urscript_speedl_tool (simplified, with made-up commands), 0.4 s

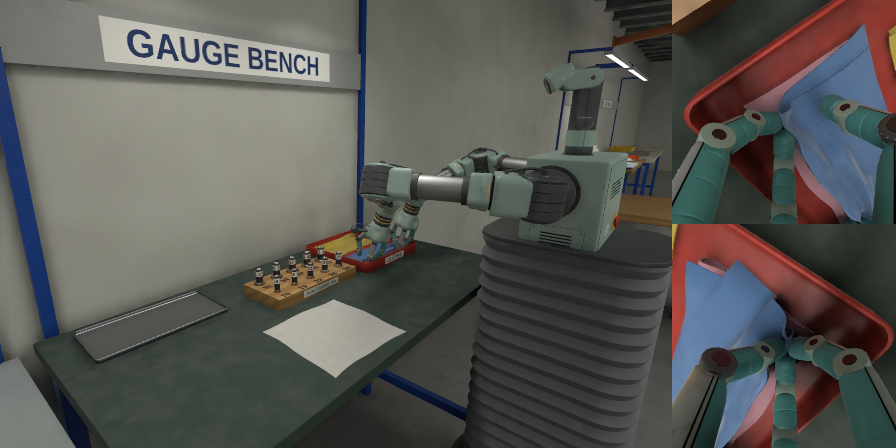R 240 484 1463, -23 95 21, 71 31 -63, 4, tips 0 -7 146, 9 7 147, -9 7 147. L 113 482 1312, -26 94 24, -70 -35 62, 25, tips 0 41 147, 9 -5 147, -9 -5 146. Base. Camera 1372, 0 26 97, 100 0 0

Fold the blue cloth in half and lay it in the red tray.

right: speedl(in_tool([0.000, 0.000, 0.000, 0.00, 0.00, 0.00]), a=5)
right: rq_move(242)
right: set_thumb([0.000, -0.033, 0.004])
right: set_index([0.000, 0.000, 0.000])
right: set_middle([0.000, 0.000, 0.000])
left: speedl(in_tool([0.000, 0.000, 0.000, 0.00, 0.00, 0.00]), a=5)
left: rq_move(207)
left: set_thumb([0.000, 0.000, 0.000])
left: set_index([0.000, 0.000, 0.000])
left: set_middle([0.000, 0.000, 0.000])
set_base([0.000, 0.000, 0.000])
